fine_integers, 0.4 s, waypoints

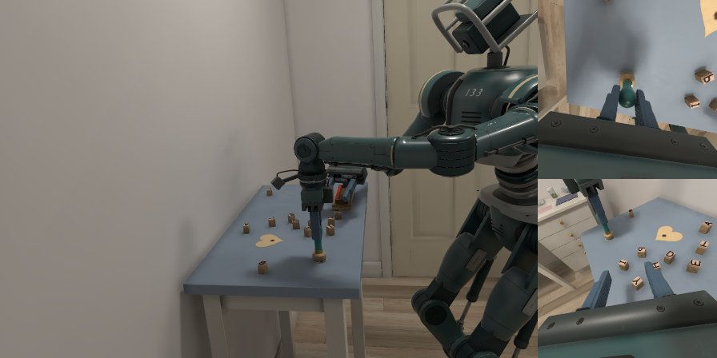R 477 -40 87, 57 68 -45, 77 -64 -1, 55. L 581 175 76, 1 0 -100, -32 -95 -1, 25. Base. Camera 770 1172 503, -8 -96 -27, -99 12 -10
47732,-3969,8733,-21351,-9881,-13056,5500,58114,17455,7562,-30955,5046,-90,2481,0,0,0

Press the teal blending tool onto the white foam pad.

47789,-3954,8710,-21356,-9880,-13045,5500,58117,17454,7671,-30955,5046,-93,4581,1,-4,2
